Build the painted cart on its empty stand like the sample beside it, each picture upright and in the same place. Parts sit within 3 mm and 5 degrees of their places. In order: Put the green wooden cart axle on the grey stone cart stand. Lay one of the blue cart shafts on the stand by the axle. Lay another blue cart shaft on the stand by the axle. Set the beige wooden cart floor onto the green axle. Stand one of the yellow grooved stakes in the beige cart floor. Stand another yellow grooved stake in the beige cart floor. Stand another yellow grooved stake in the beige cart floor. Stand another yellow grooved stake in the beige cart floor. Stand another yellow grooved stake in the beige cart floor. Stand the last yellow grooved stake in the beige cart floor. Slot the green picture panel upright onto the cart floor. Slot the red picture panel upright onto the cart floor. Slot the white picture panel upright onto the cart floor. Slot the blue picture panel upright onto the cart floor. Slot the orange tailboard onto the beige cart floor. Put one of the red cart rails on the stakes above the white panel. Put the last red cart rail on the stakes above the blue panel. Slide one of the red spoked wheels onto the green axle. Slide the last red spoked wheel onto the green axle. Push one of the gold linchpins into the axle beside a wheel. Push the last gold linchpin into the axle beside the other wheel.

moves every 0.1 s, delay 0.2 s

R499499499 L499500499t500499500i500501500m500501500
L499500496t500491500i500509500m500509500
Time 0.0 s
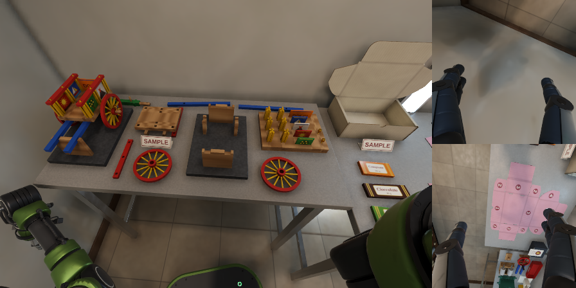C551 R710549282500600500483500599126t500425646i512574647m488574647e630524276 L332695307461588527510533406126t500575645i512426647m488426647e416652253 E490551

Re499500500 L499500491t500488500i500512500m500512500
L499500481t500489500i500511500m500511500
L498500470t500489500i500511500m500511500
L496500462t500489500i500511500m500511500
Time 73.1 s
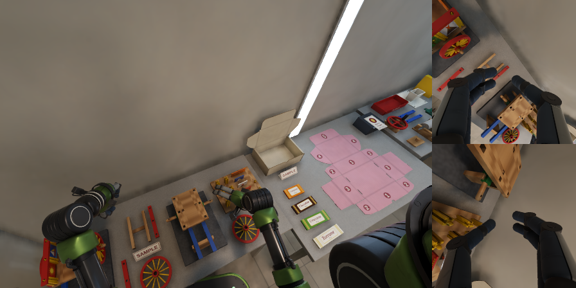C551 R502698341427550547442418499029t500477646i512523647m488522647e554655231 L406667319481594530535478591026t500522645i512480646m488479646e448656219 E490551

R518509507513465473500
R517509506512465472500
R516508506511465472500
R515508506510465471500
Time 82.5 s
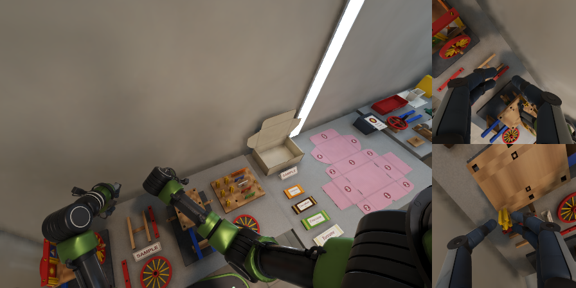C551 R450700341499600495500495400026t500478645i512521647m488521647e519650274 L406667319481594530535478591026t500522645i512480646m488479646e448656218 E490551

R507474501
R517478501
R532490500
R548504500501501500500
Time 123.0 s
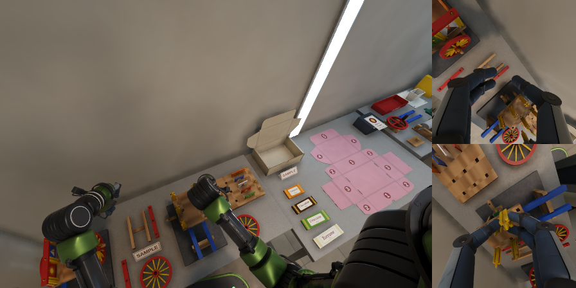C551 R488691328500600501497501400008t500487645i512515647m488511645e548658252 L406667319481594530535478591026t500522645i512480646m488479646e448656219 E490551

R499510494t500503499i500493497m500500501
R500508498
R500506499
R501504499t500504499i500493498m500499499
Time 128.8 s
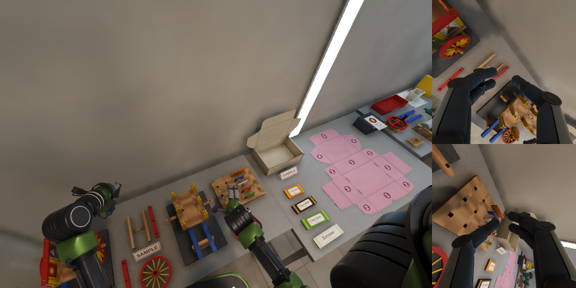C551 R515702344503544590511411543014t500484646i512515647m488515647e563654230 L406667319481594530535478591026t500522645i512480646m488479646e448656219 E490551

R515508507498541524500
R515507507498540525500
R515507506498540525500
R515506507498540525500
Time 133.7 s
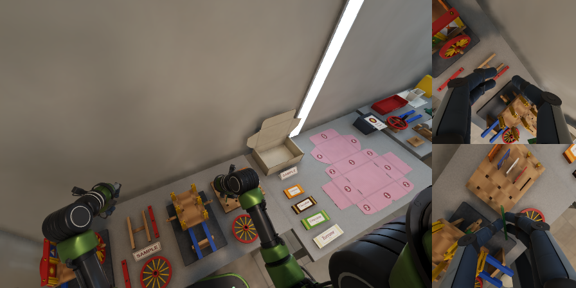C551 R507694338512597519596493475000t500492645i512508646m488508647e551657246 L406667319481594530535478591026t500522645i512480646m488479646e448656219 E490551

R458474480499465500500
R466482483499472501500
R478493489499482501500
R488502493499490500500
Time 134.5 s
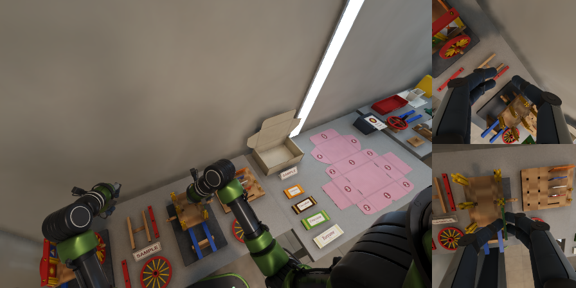C551 R482682327498598522591492541000t500492645i512508646m488508647e545657256 L406667319481594530535478591026t500522645i512480646m488479646e448656218 E490551

hold
hold
hold
R500501500500501499500
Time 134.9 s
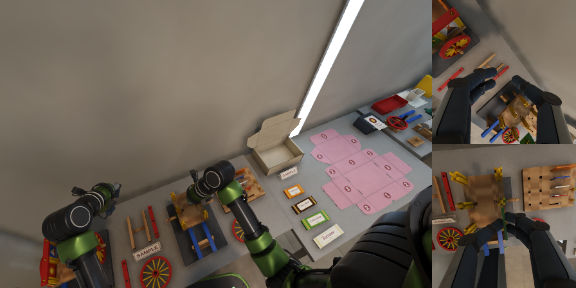C551 R482684327498598522591493541000t500492645i512508646m488508647e546657256 L406667319481594530535478591026t500522645i512480646m488479646e448656218 E490551

R500503500
R499505500501502499500
R500507500
R500508499t500512495m500489495
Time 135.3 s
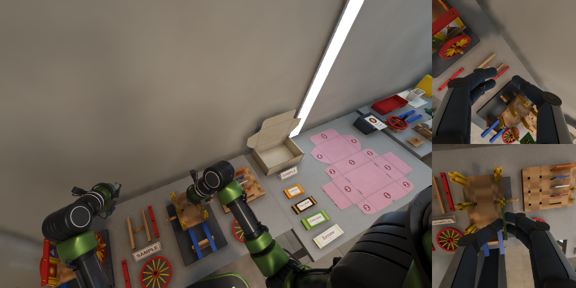C551 R482684328499598522591492540000t500492645i512508646m488508647e546657256 L406667319481594530535478591026t500522645i512480646m488479646e448656218 E490551

R500508499
R501506499
R501504499
hold
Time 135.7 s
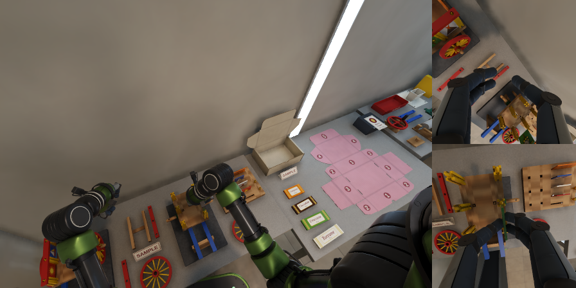C551 R482687328499597522592492539000t500492645i512508646m488508646e546657255 L406667319481594530535478591026t500522645i512480646m488479646e448656218 E490551

hold
hold
R500503499
R500507499
R501513499
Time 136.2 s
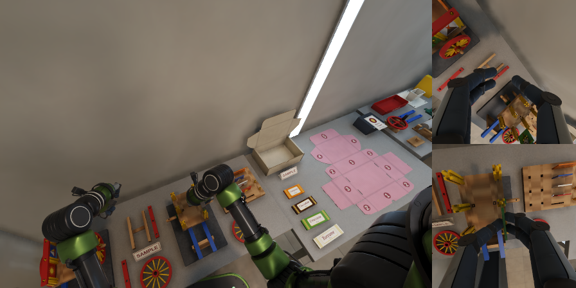C551 R482688328499597522592492539000t500492645i512508646m488508646e547657255 L406667319481594530535478591026t500522645i512480646m488479646e448656218 E490551

R501517499
R501519499
R501520499
R501519499
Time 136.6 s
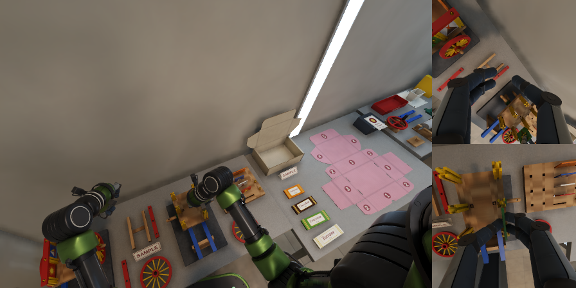C551 R482692328499597522592492539000t500492645i512508646m488508646e547658254 L406667319481594530535478591026t500522645i512480646m488479646e448656218 E490551

R501517499
R500512500
R500507499
R500503499
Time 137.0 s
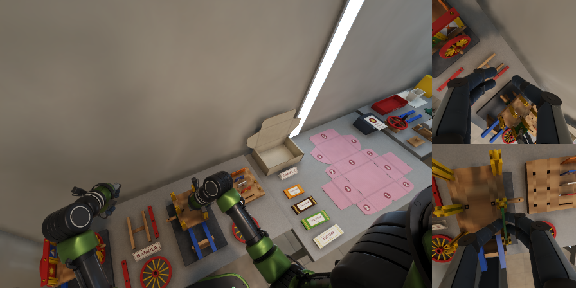C551 R482700328499597522592492539000t500492645i512508646m488508646e548658252 L406667319481594530535478591026t500522645i512480646m488479646e448656218 E490551

hold
R501500499
hold
hold
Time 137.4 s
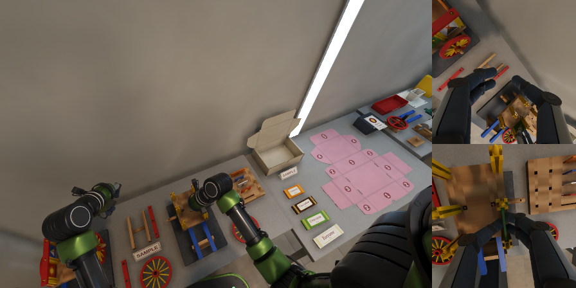C551 R482701328499597522592492539000t500492645i512508646m488508646e548658252 L406667319481594530535478591026t500522645i512480646m488479646e448656218 E490551

Rt500511495i500490496m500490495
Rt500505498i500495498m500495498
Rt500499500i500501500m500501500
Rt500498500i500502500m500502500
Rt500497500i500503500m500503500
Rt500497500i500504500m500504500
Rt500495500i500505500m500505500
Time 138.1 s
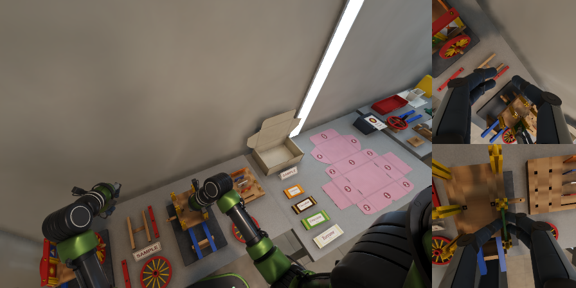C551 R482701328499597522592492539003t500490646i512510647m488510647e548658252 L406667319481594530535478591026t500522645i512480646m488479646e448656218 E490551

Ri500503500m500503500
hold
hold
hold
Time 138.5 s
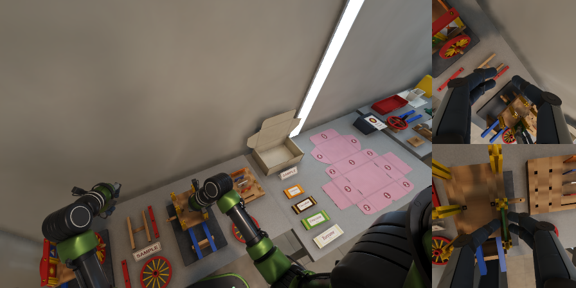C551 R482701328499597522592492539012t500485646i512514647m488514646e548658252 L406667319481594530535478591026t500522645i512480646m488479646e448656218 E490551

R500496499
R500492497
R501482495
R501473493
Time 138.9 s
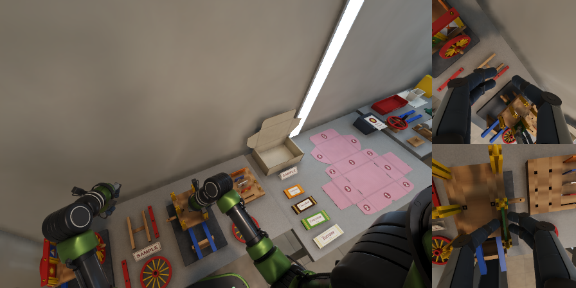C551 R482700328499597522592492539012t500485646i512514647m488514646e548658252 L406667319481594530535478591026t500522645i512480646m488479646e448656218 E490551

R507472496499505500500
R515479503498513499500
R529495515497524499500
R542510526495535499500
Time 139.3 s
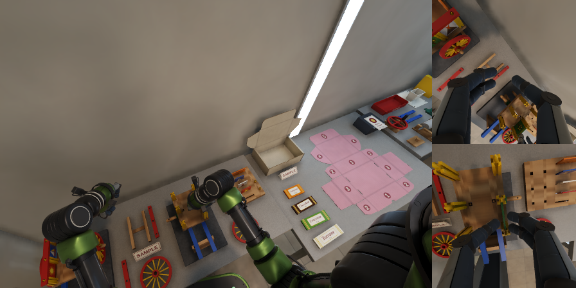C551 R483692326500598522593492536012t500485646i512514647m488514646e548658252 L406667319481594530535478591026t500522645i512480646m488479646e448656218 E490551

R551522534494542500500
R555527538494546500500
R557529539495547501500
R557529539495548502500
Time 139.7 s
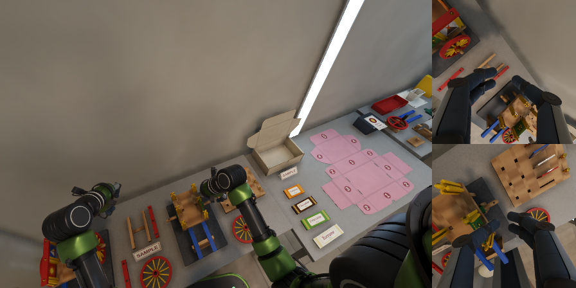C551 R498696336508599513600493496012t500485646i512514647m488514646e549658252 L406667319481594530535478591026t500522645i512480646m488479646e448656218 E490551

R557529538496547503500
R555528537496546503500
R551526534497542503500
R545523530498537503500
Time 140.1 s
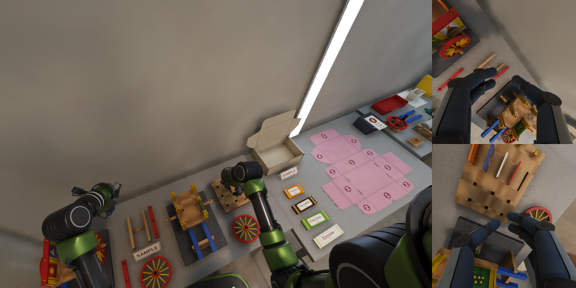C551 R518706349509600501581493442012t500485646i512514647m488514646e548658254 L406667319481594530535478591026t500522645i512480646m488479646e448656218 E490551

R536517524499529502500
R525512517499520501500
R515506509500512501500
hold
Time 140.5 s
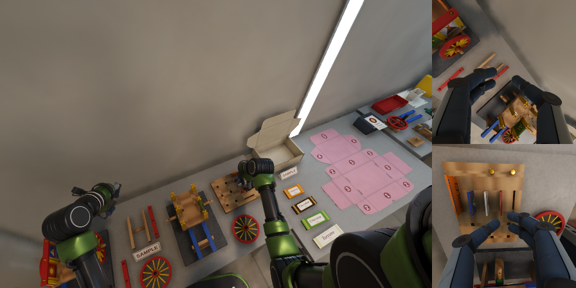C551 R534714360503600494548493412012t500485646i512514647m488514646e548657261 L406667319481594530535478591026t500522645i512480646m488479646e448656218 E490551

R502500500
hold
hold
hold
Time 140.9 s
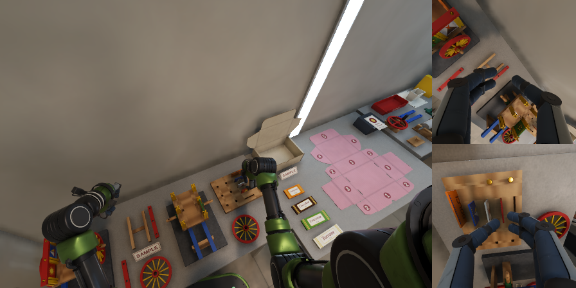C551 R536715361503600494543493410012t500485646i512514647m488514646e548657262 L406667319481594530535478591026t500522645i512480646m488479646e448656218 E490551

hold
R500500500
R499500500
hold
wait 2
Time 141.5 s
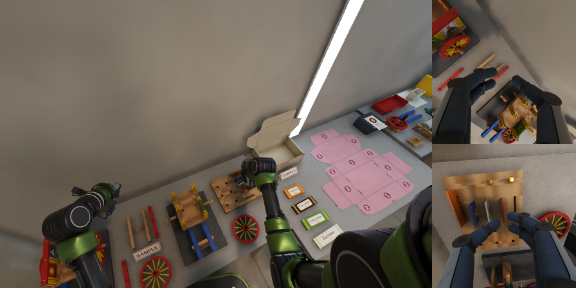C551 R535715361503600494543493410012t500485646i512514647m488514646e548657262 L406667319481594530535478591026t500522645i512480646m488479646e448656218 E490551

R501503499
R501509499
R501518498500500499500
R501525498
R501528498
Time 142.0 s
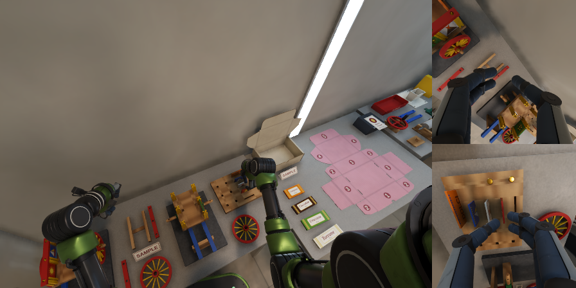C551 R535717361503600494543493410012t500485646i512514647m488514646e548657262 L406667319481594530535478591026t500522645i512480646m488479646e448656218 E490551

R501526499
R500519499
R500511499t500505500i500496500m500496500
R500505499500500500500i500495500m500495500
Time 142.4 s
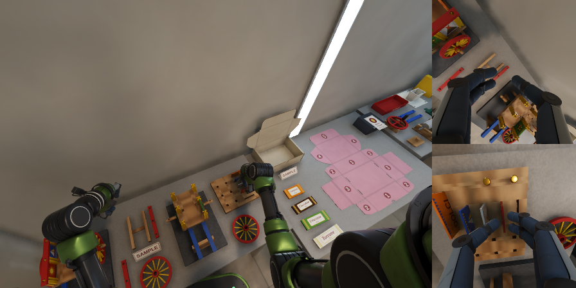C551 R536726361504600494543493410012t500485646i512514647m488514646e548657263 L406667319481594530535478591026t500522645i512480646m488479646e448656218 E490551

Rt500506500i500495500m500495500
Rt500506500i500494500m500495500
R500499499t500506500i500494500m500495500
R500497499t500502499i500498499m500499499
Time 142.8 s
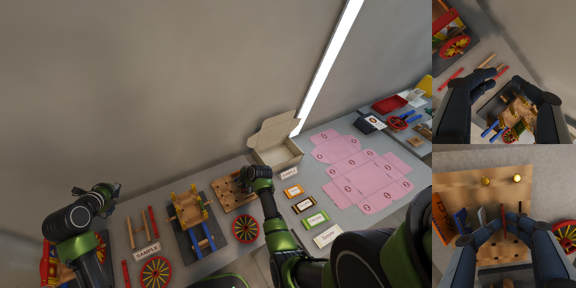C551 R536729361504600494543493410004t500489646i512510647m488510647e548657264 L406667319481594530535478591026t500522645i512480646m488479646e448656218 E490551

R500494499t500506496i500495497m500496497
R500487499t500511494i500492496m500492496
R500479499t500513493i500490495m500490496
R498470498500499500500
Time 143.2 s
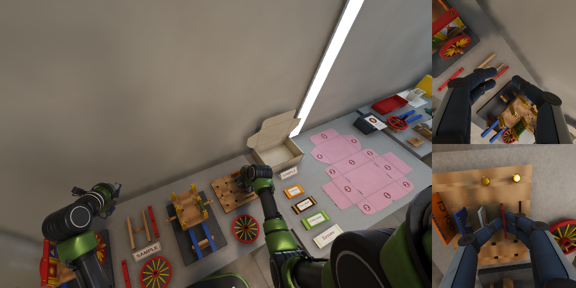C551 R536728361504600494543493410001t500491646i512508647m488509647e548657263 L406667319481594530535478591026t500522645i512480646m488479646e448656218 E490551

R494463496500497500500
R483459489500490500500
R471458482500482500500t500511495
R457458474499474500500
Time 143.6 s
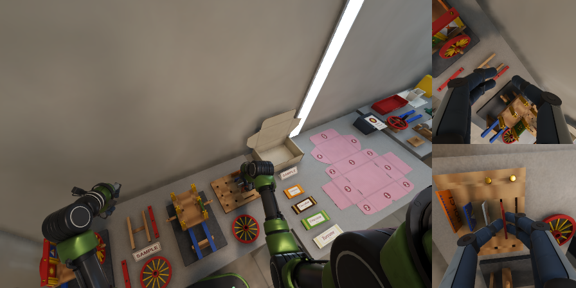C551 R534717360504600494545493411000t500492645i512508646m488509646e548657261 L406667319481594530535478591026t500522645i512480646m488479646e448656218 E490551

R449459468499469500500
R443460465499466501500
R442460465499465501500
R442460465499465501500
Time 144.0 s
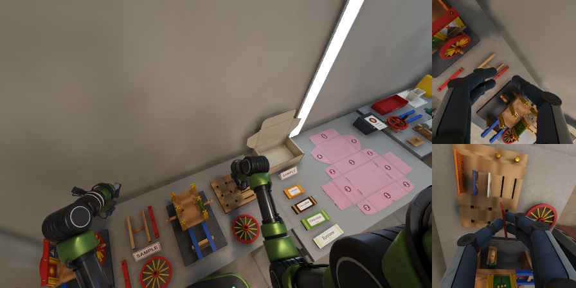C551 R522704353506600495567492426000t500492645i512508646m488509646e547657258 L406667319481594530535478591026t500522645i512480646m488479646e448656218 E490551

R442460465499465501500
R441462464499465501500
R440464464499464501500
R439472463499463500500
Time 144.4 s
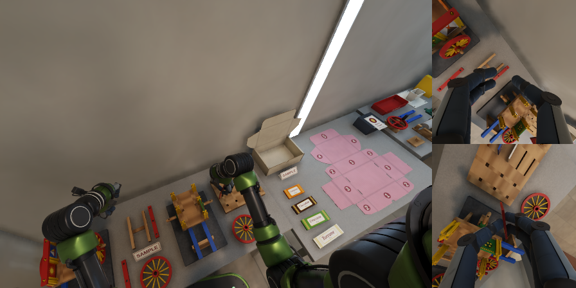C551 R501690341507600498592492461000t500492645i512508646m488508646e546657259 L406667319481594530535478591026t500522645i512480646m488479646e448656218 E490551

R439480463500463500500
R442489465499465501500
R447495467499468501500
R457500474499474501500
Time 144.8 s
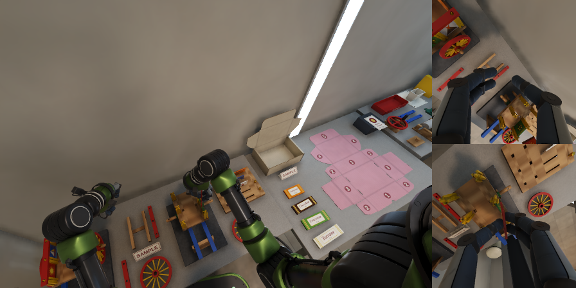C551 R480680328508600501600492504000t500492645i512508646m488508646e540656264 L406667319481594530535478591026t500522645i512480646m488479646e448656218 E490551

R467504480499480501500
R481508487499488501500
R490510493499494501500
R497510497500498500500
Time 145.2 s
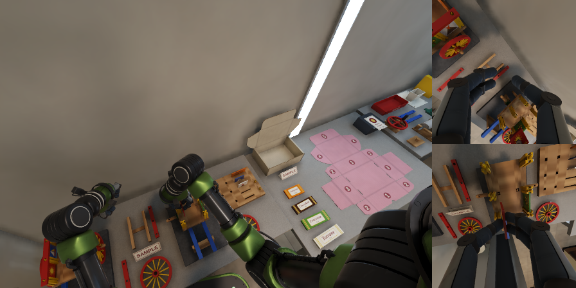C551 R464679319507600503593492537000t500492645i512508646m488508646e533655267 L406667319481594530535478591026t500522645i512480646m488479646e448656218 E490551

R500508499500499500500
R501505499
R501503499
hold
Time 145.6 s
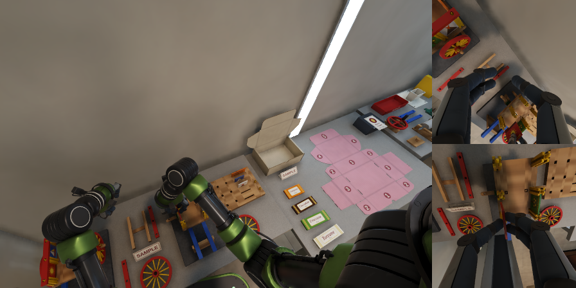C551 R461683317507600503590492542000t500492645i512508646m488508646e532655267 L406667319481594530535478591026t500522645i512480646m488479646e448656218 E490551

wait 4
R502499499
hold
hold
hold
